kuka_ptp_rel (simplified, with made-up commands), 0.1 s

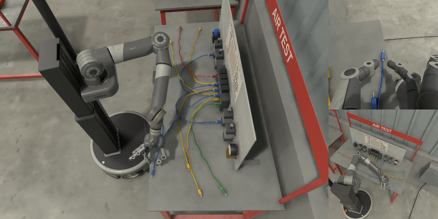R joints -12 89 -69 123 88 37 86, 265 -479 64, -28 -60 -75, -90 43 -1, 21, tips 0 -23 175, 30 122 159, 0 21 178, -30 125 157. Torso joints 872. Base. Camera 342 -923 1368, 3 50 -87, 97 -21 -8

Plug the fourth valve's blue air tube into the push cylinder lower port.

PTP_REL {A1 1.07, A2 0.56, A3 0.30, A4 -0.73, A5 1.10, A6 -0.10, A7 -0.91}
GRIP(20.4)
